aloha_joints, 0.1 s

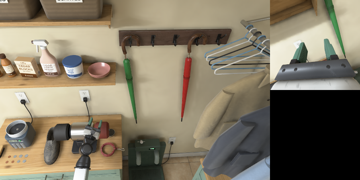R joints 7 109 86 81 113 10 76, 773 -136 333, 93 -28 25, -24 -95 -19, 50. Camera 31 -322 1303, 72 -6 -69, -6 -100 2
[0.127, 1.898, 0.086, 0.081, 1.967, 0.177, 1.321, 0.54]

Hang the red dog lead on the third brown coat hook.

[0.141, 1.924, 0.074, 0.068, 2.097, 0.351, 1.175, 0.54]
